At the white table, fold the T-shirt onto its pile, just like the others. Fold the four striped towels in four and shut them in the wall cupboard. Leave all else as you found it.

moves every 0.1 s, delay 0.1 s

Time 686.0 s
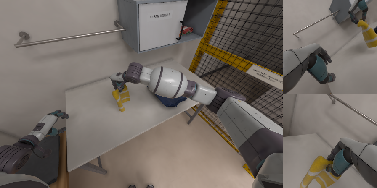C548 R459621378485598514426479564005t519534653i530559654m507560654e596591324 L385638320497588547505547412047t522476653i530409655m506408655e370602158 E500548

hold
hold
hold
hold
hold
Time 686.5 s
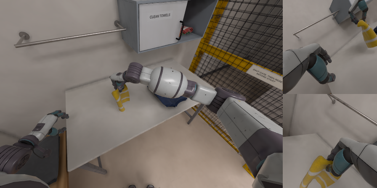C548 R459621377485598514426479564005t519534653i530559654m507560654e596591324 L385638320497588547505547412047t522476653i530409655m506408655e370602158 E500548

hold
hold
hold
hold
hold
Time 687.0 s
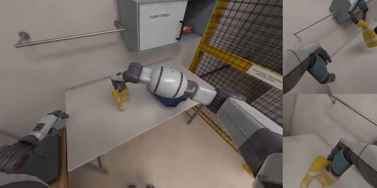C548 R459621377485598514426479564005t519534653i530559654m507560654e596591324 L385638320497588547505547412047t522476653i530409655m506408655e370602158 E500548

hold
hold
hold
hold
hold
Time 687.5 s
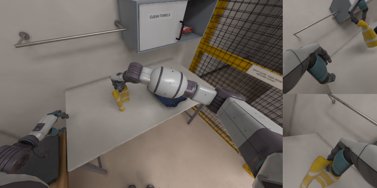C548 R459621377485598514426479564005t519534653i530559654m507560654e596591324 L385638320497588547505547412047t522476653i530409655m506408655e370602158 E500548

hold
hold
hold
R505496501501501501500
R511491502502502502500
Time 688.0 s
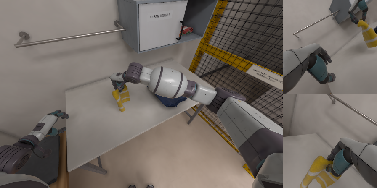C548 R460619378484598515427478565005t519534653i530559654m507560654e597591323 L385638320497588547505547412047t522476653i530409655m506408655e370602158 E500548

R521483503503503503500
R529476504504504504500
R533472504505504505500
R535472505505504505500
R535473505505505505500e532491484
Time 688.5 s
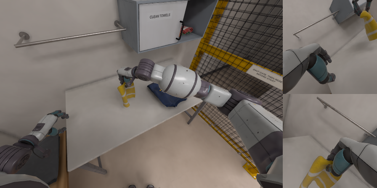C548 R474607380478595523433468568005t518534653i530559654m507560654e611588317 L385638320497588547505547412047t522476653i530409655m506408655e370602158 E500548

R535473505505505505500
R535473504505505505500
R536475504505505505500
R537475505506505505500
R537474504506504505500
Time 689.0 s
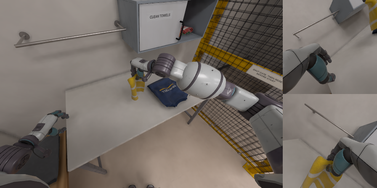C548 R493593383472590535443456570005t518535653i530559654m507561655e628585306 L385638320497588547505547412047t522476653i530409655m506408655e370602158 E500548

R536475504505504504500e529488478
R536476504505505504500e528488478
R537476504506505504500e527490475
R538478503507504504500e527491473
R538476503507504504500e526489472
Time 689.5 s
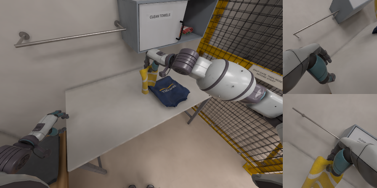C548 R513579385469583547453444568005t518535652i530559654m507561655e643578293 L385638320497588547505547412047t522476653i530409655m506408655e370602158 E500548

R538479503506504504500
R538477504507504504500
R538479503507504504500
R539479503507504504500
R540479503507504504500
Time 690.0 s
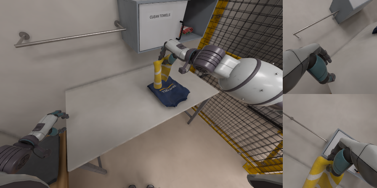C548 R534567388467574558462433564005t517535652i530559654m508561655e655573277 L385638320497588547505547412047t522476653i530409655m506408655e370602158 E500548

R540480502507504504500
R539480502507504504500
R538481502506504504500e515486471
R536483502506504504500e513487473
R527487502505503503500
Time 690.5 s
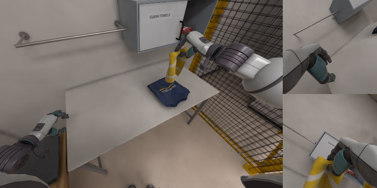C548 R556555389466563570472423557005t517535652i530559654m508562655e664566261 L385638320497588547505547412047t522476653i530409655m506408655e370602158 E500548

R517493501503502502500
R508496501502501501500
hold
hold
hold
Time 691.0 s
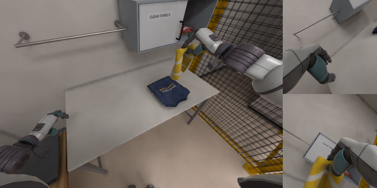C548 R560554389466562571474421556005t517535652i530559654m508562655e665565258 L385638320497588547505547412047t522476653i530409655m506408655e370602158 E500548

hold
hold
hold
hold
hold
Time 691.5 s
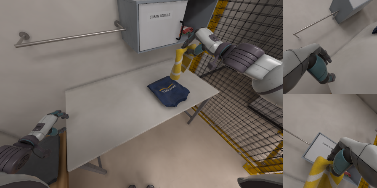C548 R559554389467562571474421556005t517535652i530559654m508562655e665565258 L385638320497588547505547412047t522476653i530409655m506408655e370602158 E500548

hold
hold
hold
hold
hold
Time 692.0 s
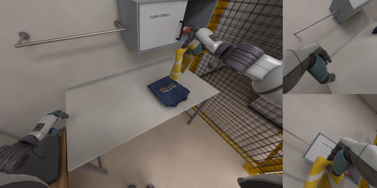C548 R559554389467562571474421556005t517535652i530559654m508562655e665565258 L385638320497588547505547412047t522476653i530409655m506408655e370602158 E500548

hold
hold
hold
hold
hold
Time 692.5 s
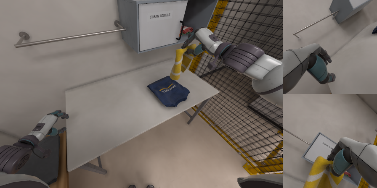C548 R559554389467562571474421556005t517535652i530559654m508562655e665565258 L385638320497588547505547412047t522476653i530409655m506408655e370602158 E500548

hold
hold
hold
hold
hold
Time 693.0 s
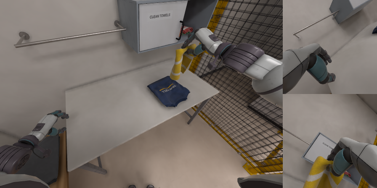C548 R559554389467562571474421556005t517535652i530559654m508562655e665565258 L385638320497588547505547412047t522476653i530409655m506408655e370602158 E500548

hold
hold
hold
hold
hold
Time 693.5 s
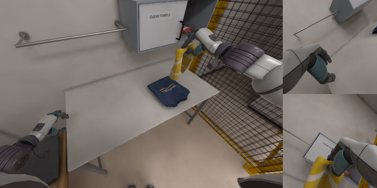C548 R559554389467562571474421556005t517535652i530559654m508562655e665565258 L385638320497588547505547412047t522476653i530409655m506408655e370602158 E500548

Re498505501
Re496514501
Re494521501
Re492524502
R499499501e491525503
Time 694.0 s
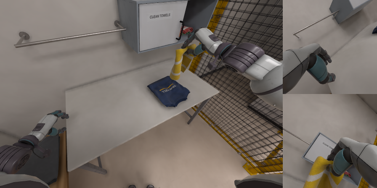C548 R560554389466562571474421556005t517535652i530559654m508562655e663572258 L385638320497588547505547412047t522476653i530409655m506408655e370602158 E500548

Re490527503
Re489528503
Re487530503
Re485532504
Re483533504
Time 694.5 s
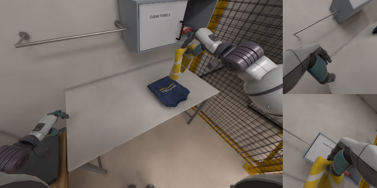C548 R559553390466562571474421556005t517535652i530559654m508562655e657587260 L385638320497588547505547412047t522476653i530409655m506408655e370602158 E500548

Re481534505
Re478535506 L500500500
Re475536507
R499499500e473536508
Re470535509
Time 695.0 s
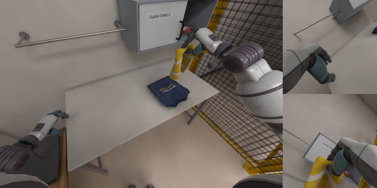C548 R560553390466562571474421556005t517535652i530559654m508562655e645605263 L385638320497588547505547412047t522476653i530409655m506408655e370602158 E500548

Re467535510
Re464534511
R499500500e462533512
Re467526510
hold
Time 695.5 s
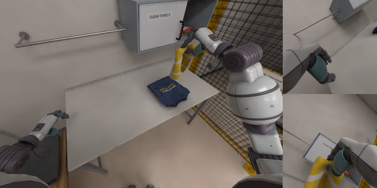C548 R559554389466561571474421556005t517535652i530559654m508562655e627622268 L385638320497588547505547412047t522476653i530409655m506408655e370602158 E500548

hold
hold
hold
hold
B501499500
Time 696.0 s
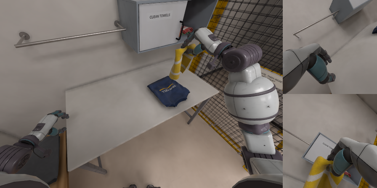C548 R559554390467562571474421556005t517535652i530559654m508562655e626623269 L385638320497588547505547412047t522476653i530409655m506408655e370603158 E500548

B502497501
B504493502
B506490503
B509486504
B511483505
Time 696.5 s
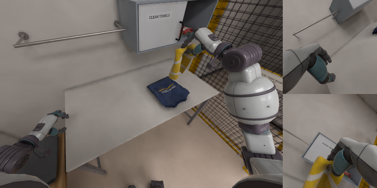C548 R559553390467562572474421556005t517535652i530559654m508562655e627623269 L385638320497588547505547412047t522476653i530409655m506408655e371602159 E500548

B513479505
B514477506
B516474507
B518471508
B519469509
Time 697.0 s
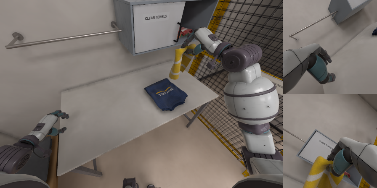C548 R559553390467562572474421556005t517535652i530559654m508562655e627623269 L385638320497588547505547412047t522476653i530409655m506408655e371603159 E500548

B520467509
B522465509
B523464510
B524463511
B524462511
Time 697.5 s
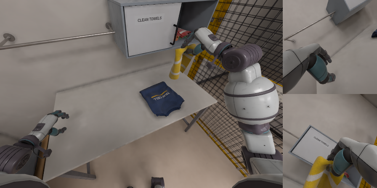C548 R559554390467562571474421556005t517535652i530559654m508562655e626623269 L385638320497588547505547412047t522476653i530409655m506408655e370603158 E500548

B524461510
B524461510
B525461511
B524462511
B524463510
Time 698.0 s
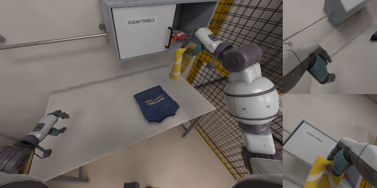C548 R559554390467562571474421556005t518535652i530559654m508561655e626623269 L385638320497588547505547412047t522476653i530409655m506408655e370603158 E500548

B523463510
B522464510
B521467509
B520469509
B518471508
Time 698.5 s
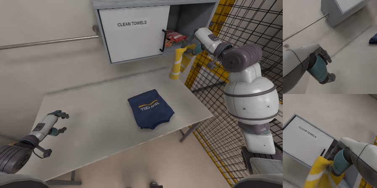C548 R559554390467562571474421556005t518535652i530559654m508561655e626623269 L385638320497588547505547412047t522476653i530409655m506408655e370603158 E500548

B517473507
B515476506
B513479506
B511482505
B509485504
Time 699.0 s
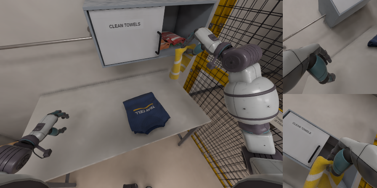C548 R559554390467562571474421556005t518535652i530559654m508561655e625623268 L385638320497588547505547412047t522476653i530409655m506408655e369603158 E500548

B507488503
B505492503
B503496502
hold
hold
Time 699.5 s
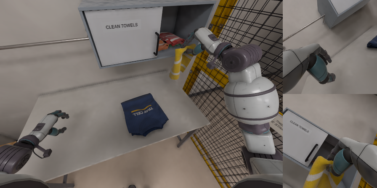C548 R559554390467562571474421556005t518535652i530559654m508561655e626623269 L385638320497588547505547412047t522476653i530409655m506408655e370603158 E500548

hold
hold
hold
hold
E496495
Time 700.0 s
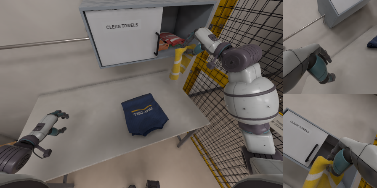C548 R559554390467562571474421556005t518535652i530559654m508561655e626623269 L385638320497588547505547412047t522476653i530409655m506408655e370602158 E500548

E482474
E461443
E443417
E437409
E447424
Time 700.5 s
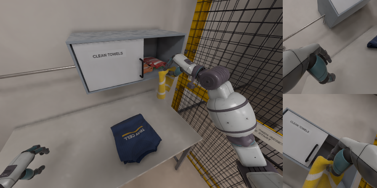C531 R527560395453562563463421550005t518535652i530559654m508561655e616629290 L369644292488588546523547415047t522476653i530409655m506408655e388608130 E488531

hold
hold
hold
hold
hold
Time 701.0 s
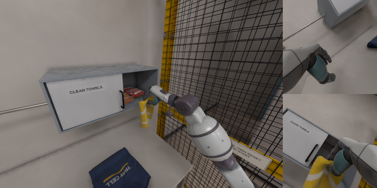C522 R508563395446562558458421545005t518535652i530559654m508561655e609632301 L363648275483588544532547418047t522476653i530409655m506408655e399612117 E482522

hold
hold
hold
hold
hold
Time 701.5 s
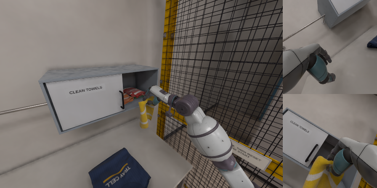C522 R508563395446562558458421545005t518535652i530559654m508561655e609632301 L363648275483588544532547418047t522476653i530409655m506408655e399612117 E482522

hold
hold
hold
hold
hold
hold
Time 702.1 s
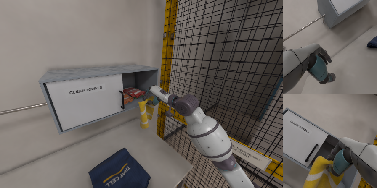C522 R508563395446562558458421545005t518535652i530559654m508561655e609632301 L363648275483588544532547418047t522476653i530409655m506408655e399612117 E482522

hold
hold
hold
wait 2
R500498503501500501500
R499496507502499502500
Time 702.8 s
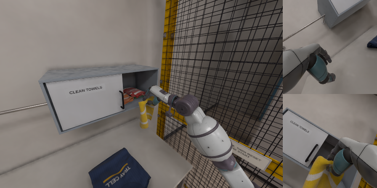C522 R508563396446561558459420544005t518535652i530559654m508561655e608632301 L363648275483588544532547418047t522476653i530409655m506408655e399612117 E482522

R498494514503499504500
R497492520505498506500
R495491523506498507500
R493492523506498507500
R489495522506499506500
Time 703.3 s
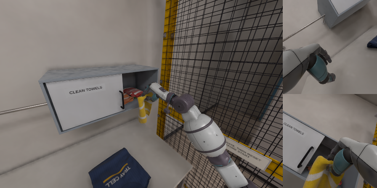C522 R505558406438551560465414537005t518536652i530559654m508562655e605632304 L363648275482588544532547418047t522476653i530409655m506408655e399612117 E482522

R486495522505499505500
R483496522504499505500
R482496523504500505500
R481498523503500504500e478501513
R482498524503499504500e480498514
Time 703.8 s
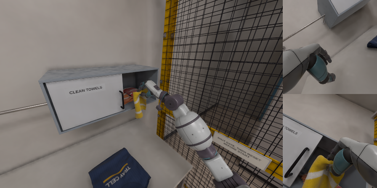C522 R495556420433541563472409530005t518536652i530560654m508562655e595632311 L363648275482588544532547418047t522476653i530409655m506408655e399612117 E482522

R482499524503499503500e483495514
R482500524e484493514
R482500523501500501500
R482500523500499501500
R482500523
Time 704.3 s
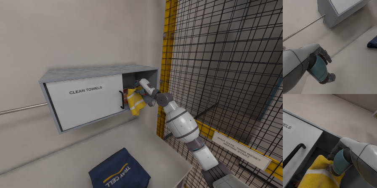C522 R486556432431538562474408528005t518536652i530560654m508562655e587627320 L363648276482588544532547418047t522476653i530409655m506408655e399612117 E482522

R483500523500499501500
R483501522
R484500521
R488499516
R493499510500499501500
